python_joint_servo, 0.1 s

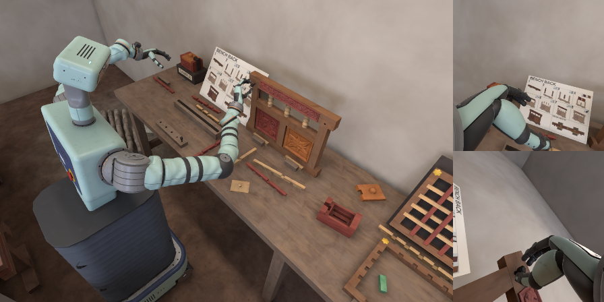R joints 71 33 -61 69 -65 -49 119, 741 -58 304, 100 4 -3, 1 50 87, 22, tips 12 22 105, 20 56 106, 5 57 105. L joints 24 78 8 119 82 -66 112, 540 328 340, 47 -67 -57, -82 -57 0, 69, tips 12 2 105, 20 -80 106, 5 -81 105. Torso joints 214. Base. Camera -43 -806 1001, 45 53 -72, 76 -65 0
right.servo_j([1.242, 0.574, -1.072, 1.207, -1.133, -0.864, 2.081])
right.gripper.move(0.022)
right.move_thumb(0.012, 0.022, 0.105)
right.move_index(0.020, 0.056, 0.106)
right.move_middle(0.005, 0.057, 0.105)
left.servo_j([0.412, 1.364, 0.132, 2.076, 1.435, -1.146, 1.946])
left.gripper.move(0.069)
left.move_thumb(0.012, 0.002, 0.105)
left.move_index(0.020, -0.080, 0.106)
left.move_middle(0.005, -0.081, 0.105)
torso.move(0.214)
base.move(0.000, 0.000, 0.000)

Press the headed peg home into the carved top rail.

right.servo_j([1.209, 0.610, -1.070, 1.312, -1.077, -0.892, 2.011])
right.gripper.move(0.021)
right.move_index(0.020, 0.056, 0.105)
left.servo_j([0.412, 1.363, 0.129, 2.074, 1.433, -1.146, 1.945])
left.gripper.move(0.070)
left.move_thumb(0.013, 0.002, 0.105)
